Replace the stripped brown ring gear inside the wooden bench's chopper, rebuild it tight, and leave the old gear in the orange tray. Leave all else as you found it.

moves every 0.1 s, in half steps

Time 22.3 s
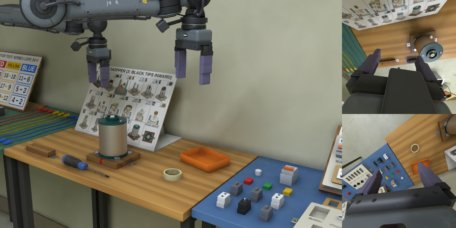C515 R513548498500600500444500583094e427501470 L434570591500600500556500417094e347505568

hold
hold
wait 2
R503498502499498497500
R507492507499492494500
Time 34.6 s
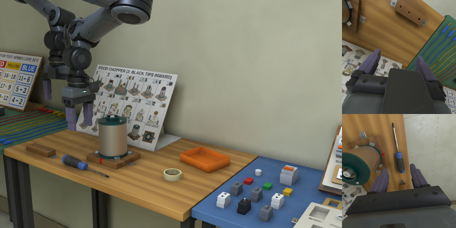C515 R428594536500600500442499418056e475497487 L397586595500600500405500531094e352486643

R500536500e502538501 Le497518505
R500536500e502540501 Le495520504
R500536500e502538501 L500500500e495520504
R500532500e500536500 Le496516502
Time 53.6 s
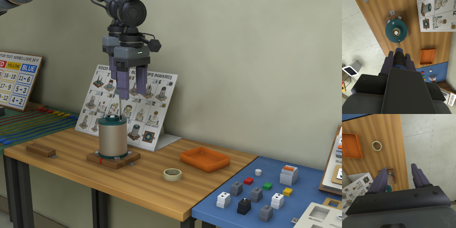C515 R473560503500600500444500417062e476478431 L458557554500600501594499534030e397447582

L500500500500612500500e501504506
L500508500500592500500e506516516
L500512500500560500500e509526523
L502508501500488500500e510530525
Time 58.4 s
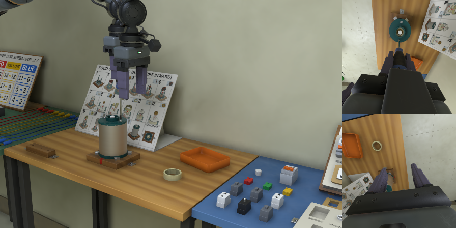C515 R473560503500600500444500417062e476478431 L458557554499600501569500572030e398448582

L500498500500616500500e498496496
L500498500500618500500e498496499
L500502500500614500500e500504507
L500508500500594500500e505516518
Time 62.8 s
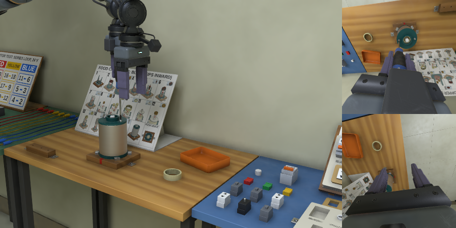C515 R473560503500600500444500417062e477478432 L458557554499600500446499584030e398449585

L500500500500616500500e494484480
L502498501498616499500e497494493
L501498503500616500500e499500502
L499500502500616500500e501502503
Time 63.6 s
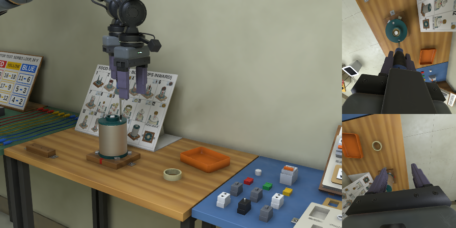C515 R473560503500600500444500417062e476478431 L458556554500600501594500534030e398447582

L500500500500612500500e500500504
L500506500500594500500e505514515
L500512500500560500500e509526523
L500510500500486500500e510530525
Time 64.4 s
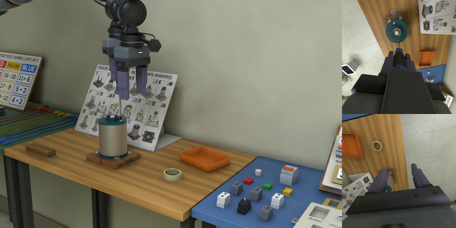C515 R473560503500600500444500417062e476478431 L458558554500600501581500558030e400457590

L500504500498380499500
L500504500500380500500e506528516
L500504500500380500500
L500504500500382500500e504526517
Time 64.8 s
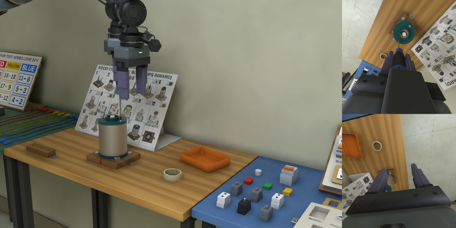C515 R473560503500600500444500417062e477478432 L458558554499600501505499600030e402463594

L500504500500382500500e503522514
L500504500500380500500e501514510
L500504500500380500500e500504504
L500504500500380500500e498504506
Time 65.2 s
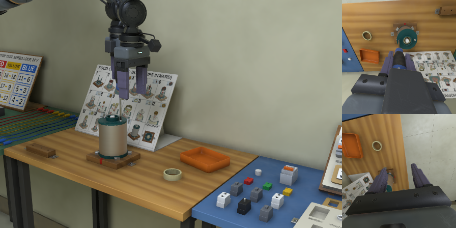C515 R473560503500600500444500417062e477478432 L458558554499600499425500566030e402466596

L500504500500382500500e498502503
L500504500500382500500e500506504
L500504500500380500500e500502504
L500504500500380500500e499498502
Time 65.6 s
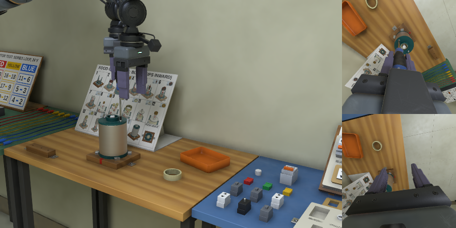C515 R473559503500600500444500417062e477478432 L458558554500600499402499482030e402466597

L500504500500382500500e501506503
L498504499500382500500e500502500
L500504500500380500500e500500500
L500504500500382500500e500500500
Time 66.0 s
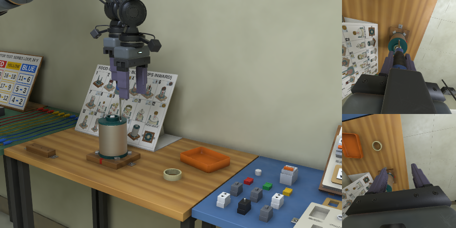C515 R473559503500600500444500417062e476478431 L458558554501600499452500412030e402466597

L500504500500390500500
L500504500500430500500
L500504500500474500500
hold
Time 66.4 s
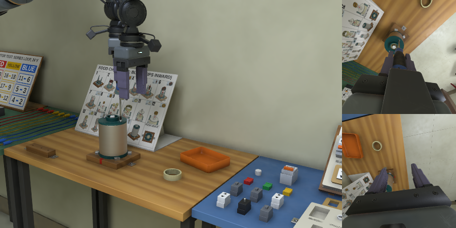C515 R473560503500600500444500417062e476478431 L458558554501600500492500400030e402468598

hold
L500496500500522500500e495482497
L500490500500550500500
L500490500500580500500
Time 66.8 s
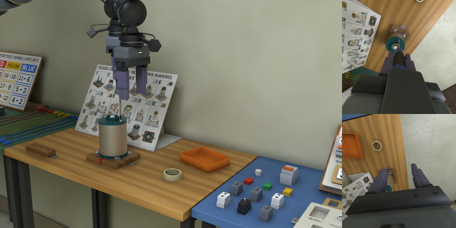C515 R473560503500600500444500417062e476478431 L458557554501600500466500406030e401465597

L500496500500604500500
L499498497500614500500e494468484
L501500498500616500500
L500500500500616500500e492466479
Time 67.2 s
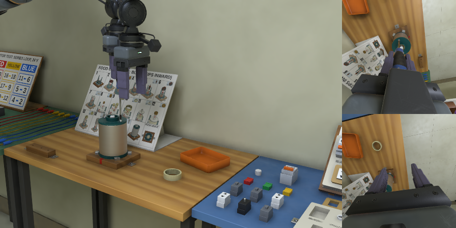C515 R473560503500600500444500417062e477478432 L458556554500600499406499466030e400459594

L499500502498616499500
L500498500498618499500
L500498500500616500500e493468470
L500498500501616498500
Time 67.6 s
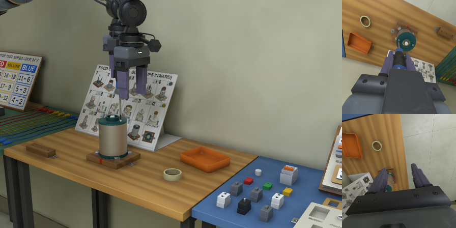C515 R473560503500600500444500417062e477478432 L458556554499600499415500552030e399452588

L500500500500616500500
L499500502500616500500
L500498500500616500500e493480477
L500500500500616500500e498492489
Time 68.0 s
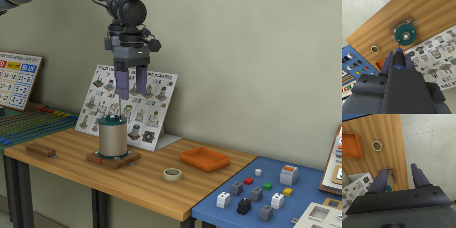C515 R473560503500600500444500417062e477478432 L458556554499600500487499599030e397447582

L500500500498616499500e500500500
L500500500498616499500e501502503
L502500501500616500500e501502503
L500500500500618500500e502502501
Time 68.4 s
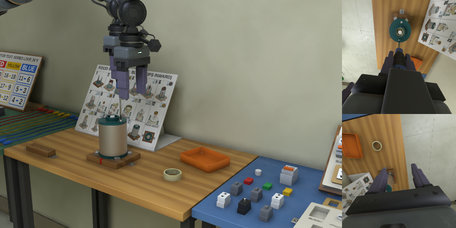C515 R473560503500600500444500417062e476478431 L458556554499600501561500579030e397447582

L500498500500618500500e500500500
L500498500500616500500e498498499
L500502500500612500500e501502503
L500508500500594500500e506514513
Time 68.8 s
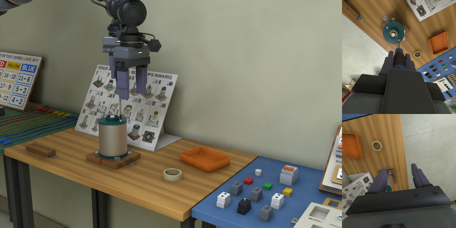C515 R473559503500600500444500417062e476478431 L458557554500600501600500494030e397447582

L500512500500560500500e509524523
L500508500500486500500e510530525
L500504500500418500500
L500504500500388500500
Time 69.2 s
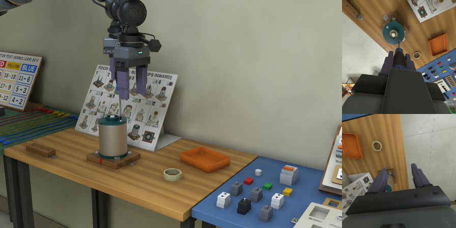C515 R473560503500600500444500417062e476478431 L458558554500600501598500518030e399453587

L500504500500382500500
L500504500498380499500
L499504502498380499500
L500504500500382500500e505526518
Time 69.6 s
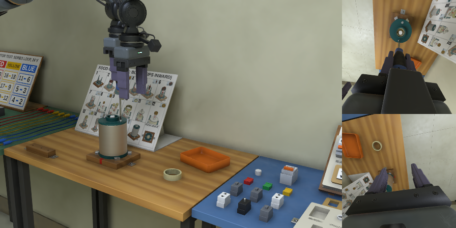C515 R473560503500600500444500417062e476478431 L458558554499600501548500588030e401460593

L500504500500382500500
L500504500500380500500
L500504500500380500500e503522514
L500504500500380500500e500508507
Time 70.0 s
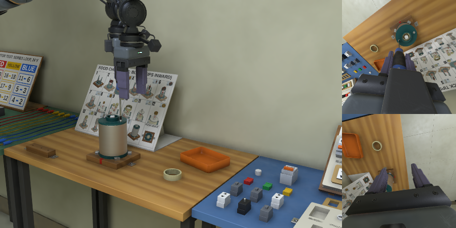C515 R473559503500600500444500417062e477478432 L458558554499600500461500592030e402465596

L500504500500380500500e498500503
L500504500500382500500e500506504
L500504500500380500500e500504504
L500504500500380500500e500504504
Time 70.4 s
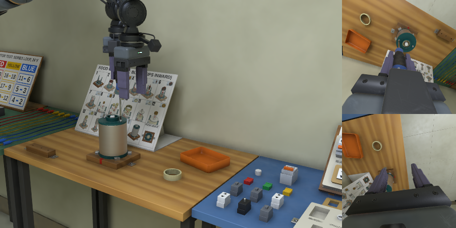C515 R473559503500600500444500417062e477478432 L458558554499600499404500527030e402466597

L500504500500382500500e501504503
L499504497500382500500e499500502
L500504500500380500500e501504503
L500504500500380500500e500500500
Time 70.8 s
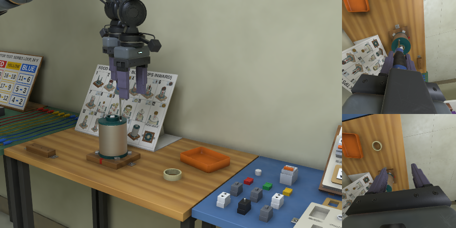C515 R473560503500600500444500417062e477478432 L458558554500600499419499441030e402466597

L500504500500380500500e501504503
L500504500500382500500e500502500
L500504500500390500500
L500504500500430500500
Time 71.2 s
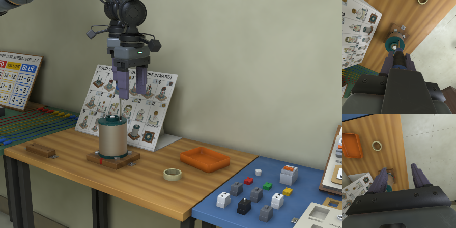C515 R473560503500600500444500417062e476478431 L458558554501600500487500401030e402467598

L500504500500474500500
hold
hold
L500496500500522500500e495482497
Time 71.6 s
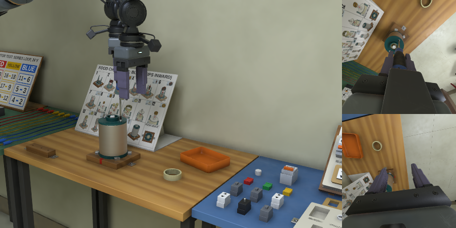C515 R473560503500600500444500417062e476478431 L458557554501600500490500401030e402468598

L500490500500550500500
L499490497500580500500
L500496500500604500500
L500500500500614500500e493468486
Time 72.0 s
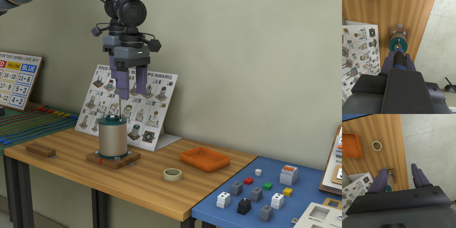C515 R473560503500600500444500417062e476478431 L458556554500600499430500429030e401463596

L500500500498616499500
L500498500500616500500
L500498500500616500500e493466474
L500500500500616500500
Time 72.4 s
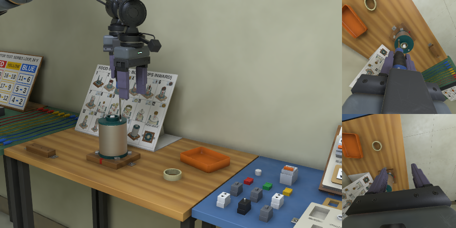C515 R473560503500600500444500417062e477478432 L458556554499600499400499510030e400456591

L500500500498616499500
L500498500498616499500e491468470
L500498500501618498500
L500500500501616498500
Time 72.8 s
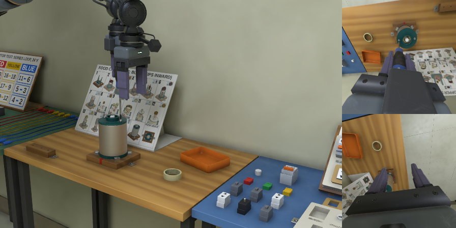C515 R473560503500600500444500417062e476478431 L458556554499600500446499584030e398449584

L500500500500616500500e497486482
L499498502500616500500e499494494
L500500500500616500500e500500500
L500500500500616500500e502502501
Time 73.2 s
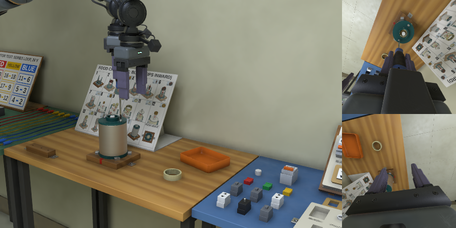C515 R473560503500600500444500417062e477478432 L458556554499600501532499595030e397447582

L500500500500616500500e501502503
L502500501500618500500e499500502
L500500500500618500500e500500500
L500498500500616500500e498498499
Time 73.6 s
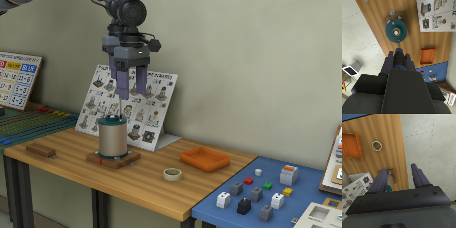C515 R473560503500600500444500417062e477478432 L458556554500600501594499534030e397447582

L500500500500612500500e501502503
L500506500500594500500e506514513
L500512500500560500500e511526524
L500510500500486500500e513530525
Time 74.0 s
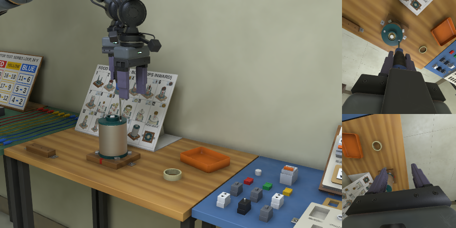C515 R473559503500600500444500417062e476478431 L458557554501600501598500480030e398450585

L500504500500418500500
L500504500500388500500
L500504500500382500500
L500504500498380499500
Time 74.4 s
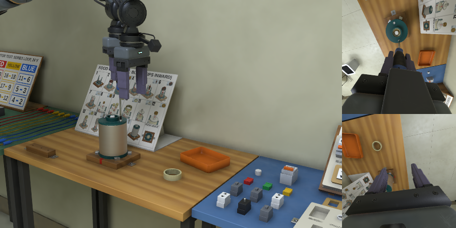C515 R473560503500600500444500417062e477478432 L458557554499600502581499558030e400456590

L499504502498380499500
L500504500500380500500e505528518
L500504500500380500500
L500504500500382500500e505528515
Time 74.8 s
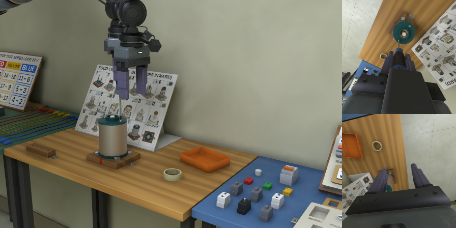C515 R473560503500600500444500417062e477478432 L458557554499600501504499600030e402463594

L500504500500382500500e503524514
L500504500500382500500e501514510
L500504500500380500500e500504504
L500504500500380500500e498504506
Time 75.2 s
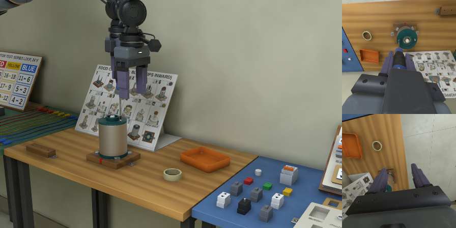C515 R473559503500600500444500417062e477478432 L458557554499600499425500566030e402466596

L500504500500382500500e498500503
L500504500500382500500e500504504
L498504499500380500500e501504503
L499504497500380500500e499500502
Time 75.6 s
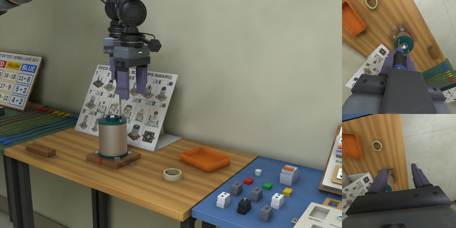C515 R473560503500600500444500417062e477478432 L458557554500600499402500482030e402466597

L500504500500382500500e501504503
L500504500500382500500e500500500
L500504500500380500500e501504503
L500504500500380500500e500502500
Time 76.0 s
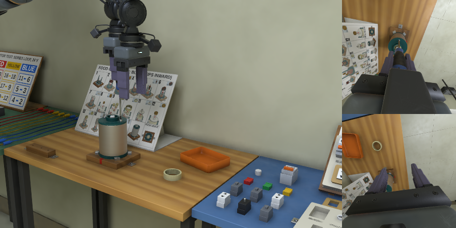C515 R473559503500600500444500417062e477478432 L458557554501600499452500412030e402466597

L500504500500388500500
L500504500500432500500
L500504500500476500500
hold
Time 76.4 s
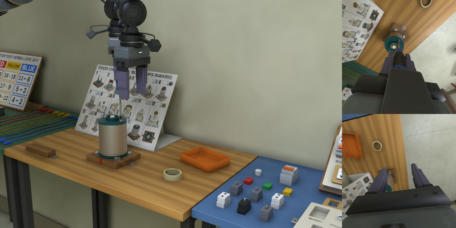C515 R473559503500600500444500417062e476478431 L458557554501600500492500400030e402468598

hold
L500496500500522500500e495482497
L500490500500550500500
L499490497500580500500
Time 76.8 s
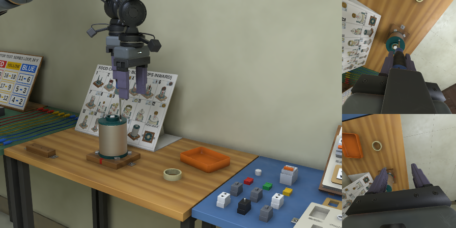C515 R473560503500600500444500417062e476478431 L458556554500600500466500406030e401465597

L501496498500604500500
L500500500500614500500e494468484
L500500500498616499500
L500498500498616499500
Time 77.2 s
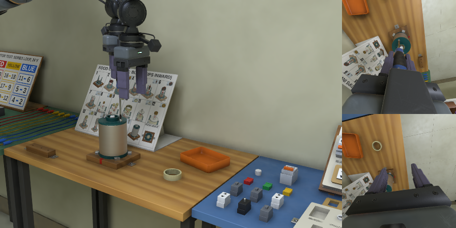C515 R473560503500600500444500417062e477478432 L458556554500600499406499466030e400459594

L500498500501616498500e492466476
L500500500501616498500
L500500500500616500500e493468470
L500498500500616500500
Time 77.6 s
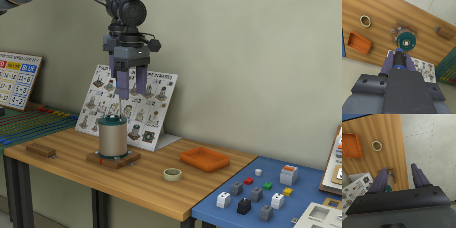C515 R473559503500600500444500417062e477478432 L458556554499600499415500552030e399452588

L500498500500618500500
L499500502500616500500
L500500500500616500500e495482478
L500500500500616500500e496492491
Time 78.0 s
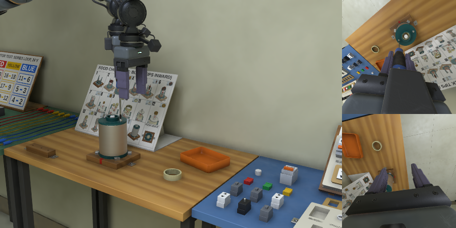C515 R473560503500600500444500417062e477478432 L458556554499600500488499599030e397447582

L500500500500616500500e500500500
L502498501500616500500e501502503
L502498501500616500500e499500502
L500500500500616500500e499500502
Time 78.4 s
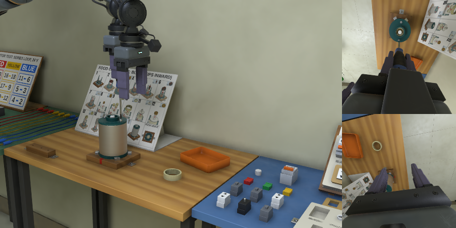C515 R473560503500600500444500417062e477478432 L458556554500600501569499572030e397447582

L500500500500616500500e499500502
L500500500500618500500e498498499
L500500500500614500500e500502504
L500506500500594500500e505514515
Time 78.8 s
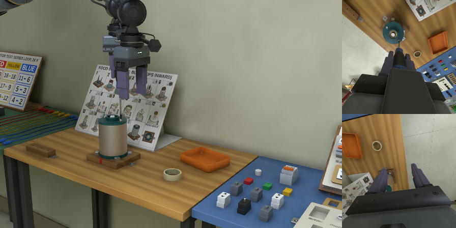C515 R473560503500600500444500417062e476478431 L458556554501600501600499494030e397447582

L500512500499560502500e509524523
L500510500499488502500e511528524
L500504500500422500500e510530525
L500504500500394500500
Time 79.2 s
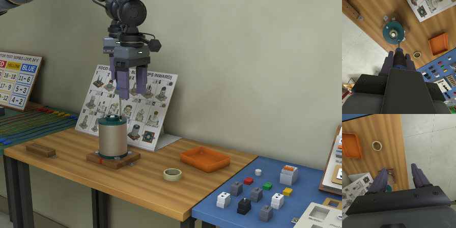C515 R473560503500600500444500417062e476478431 L458557554500600501599500516030e399452587

L500504500500388500500
L500504500500388500500
L500504500498388499500
L499504502498388499500e505528522
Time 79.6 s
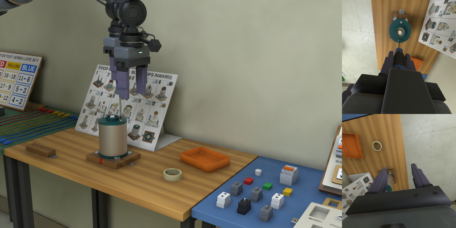C515 R473560503500600500444500417062e476478431 L458557554499600501554500584030e401460592

L500504500500388500500
L500504500500386500500e506524513
L498504499500386500500
L498504499500388500500e502514508
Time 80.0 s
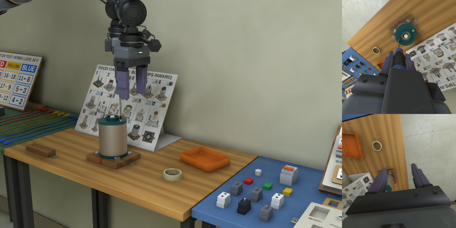C515 R473560503500600500444500417062e477478432 L458557554499600500471500596030e402465596

L500504500500388500500e500506504
L500504500500388500500e501504503
L500504500500386500500e501504503
L498504499500388500500e501504503
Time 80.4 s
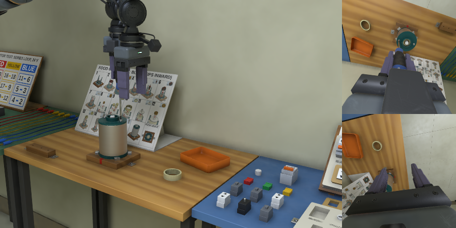C515 R473560503500600500444500417062e477478432 L458557554499600499409500542030e402465597

L499504497500388500500e500500500
L501504498500388500500e502504501
L500504500500388500500e500500500
L500504500500388500500e499502502
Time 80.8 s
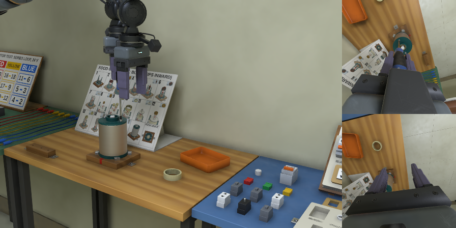C515 R473560503500600500444500417062e477478432 L458557554500600499408500460030e402465597

L500504500500386500500e500502500
L500504500500386500500e501504503
L500504500500388500500e502502501
L500504500500388500500
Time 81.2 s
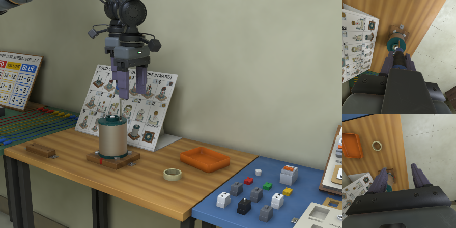C515 R473559503500600500444500417062e477478432 L458557554501600499470500405030e402466597

L500504500500394500500e501502498
L500504500500434500500
hold
L498504499500496500500
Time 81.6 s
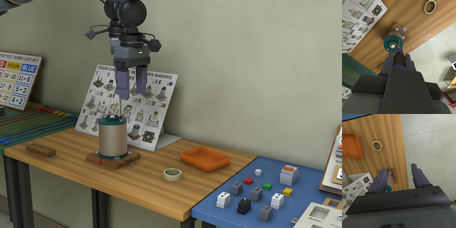C515 R473560503500600500444500417062e476478431 L458557554501600500509500400030e402466597

hold
L498502499
L500492500
L497480501500506500500
L487470509500548500500e482464505
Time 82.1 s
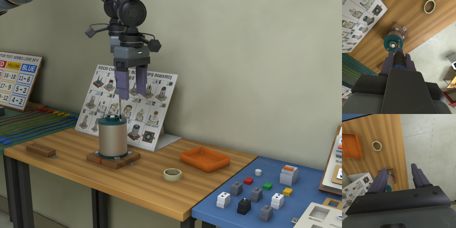C515 R473560503500600500444500417062e476478431 L458555554501600500508500400030e401465597

L479470515500592500500e472452511
L482480513500610500500e477458502
L493494503500612500500e488466490
L499498497500612500500
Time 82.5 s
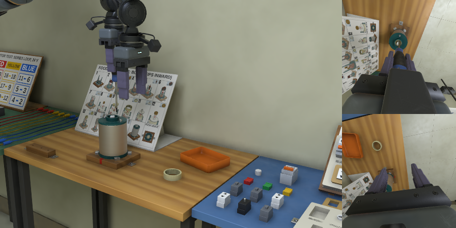C515 R473559503500600500444500417062e476478431 L455551556501600499435500424030e397456597

L501498498500612500500
L500500500500614500500e493470477
L499500502500614500500
L494500506500612500500
